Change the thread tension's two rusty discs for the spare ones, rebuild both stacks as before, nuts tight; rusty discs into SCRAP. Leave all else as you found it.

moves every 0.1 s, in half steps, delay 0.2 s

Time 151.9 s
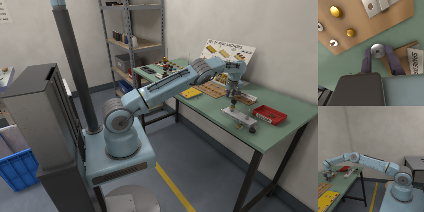C531 R608636492500598519595495530030e545572432

R496482501
R494468502
R496456499500504500500
R496436489503522501500
R499420473505540502500
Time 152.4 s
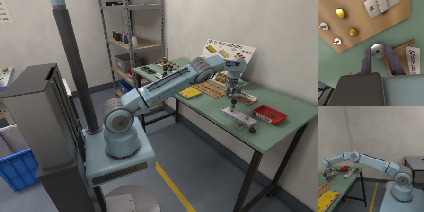C531 R607632492500598519595495530030e544570432

R501424441505548502500
R501444415505550502500e484414417
R500470396507550502500e483422407
R500488390507548502500
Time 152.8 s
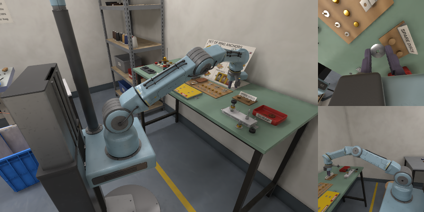C531 R607619488503598521599495510030e541556426

R499496386507548502500
R499498386506548500500
R501500386506550500500
R501500386506550498500
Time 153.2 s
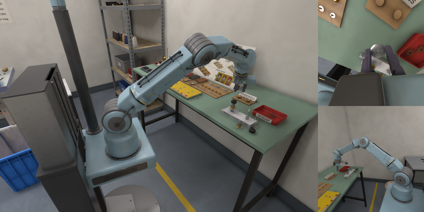C531 R607613462511597524595497469030e536541407

R500502396506548498500
R501502409506548498500
R503504434506548498500
R503506459505544496500
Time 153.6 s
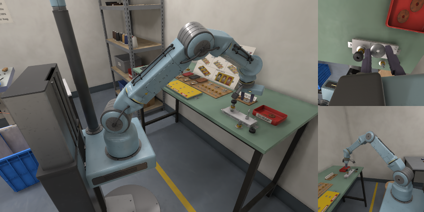C531 R607613438521595523577499436030e529531394

R500504483503528497500
hold
hold
hold
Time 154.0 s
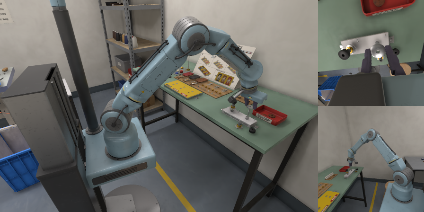C531 R607614428529594519555500416030e525527393

R500504500
R500510500
R500510500
R500508500
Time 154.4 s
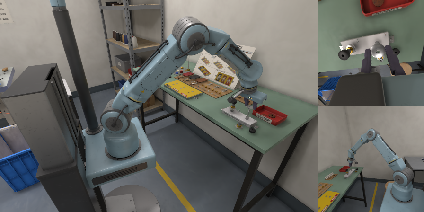C531 R607615428529594519554500416030e525527393

R500508500
R500508500
R500506500
R500502500
